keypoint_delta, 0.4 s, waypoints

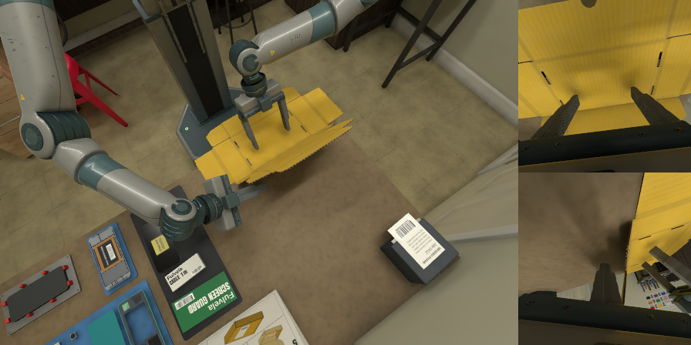R -32 660 203, 65 62 45, -27 -36 89, 0. L 0 687 388, 23 92 -33, 84 -1 54, 111. Base. Camera 718, -5 93 35, 100 6 0

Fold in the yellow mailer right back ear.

R467516504494512489485524487 L543510479453521585442519576 B500500500
